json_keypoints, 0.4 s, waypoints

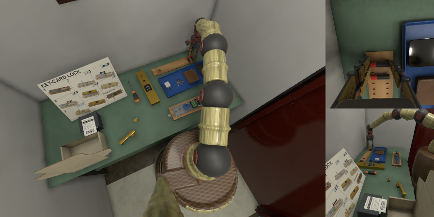R 821 -210 35, 0 1 -100, -97 -25 0, 49. Base. Camera 34 168 938, 38 -6 -92, -17 -99 -1
{"arm": {"points": [821.2, -210.4, 154.8, 854.6, -201.2, 34.9, 788.0, -218.0, 34.7]}, "base": [0.0, 0.0, 0.000]}

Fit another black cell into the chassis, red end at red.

{"arm": {"points": [806.1, -207.3, 248.2, 840.7, -195.0, 129.4, 781.0, -221.0, 127.2]}}
